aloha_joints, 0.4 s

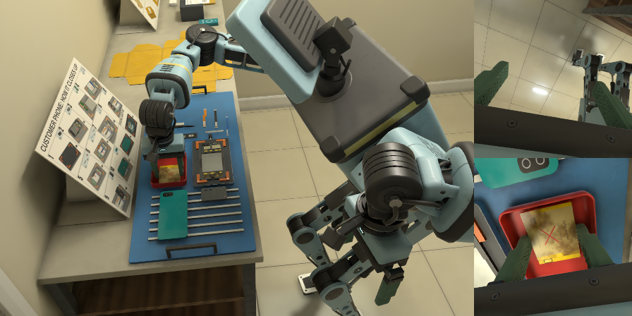R joints 138 28 -104 92 -78 82 -18, 556 -129 846, 0 0 -100, 98 -18 0, 59. L joints 70 125 -5 122 134 -101 24, 279 425 1067, 0 0 -100, 0 -100 0, 110. Torso joints 288. Base. Camera 557 736 1662, -17 -72 -68, -96 27 -4
[1.219, 2.184, -0.079, 2.131, 2.331, -1.766, 0.415, 1.00, 2.413, 0.491, -1.815, 1.601, -1.364, 1.437, -0.323, 0.54, 0.288, 0.000, 0.000, 0.000]

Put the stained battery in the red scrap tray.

[1.219, 2.184, -0.079, 2.131, 2.331, -1.766, 0.415, 1.00, 2.410, 0.491, -1.816, 1.603, -1.367, 1.434, -0.321, 0.67, 0.288, 0.000, 0.000, 0.000]
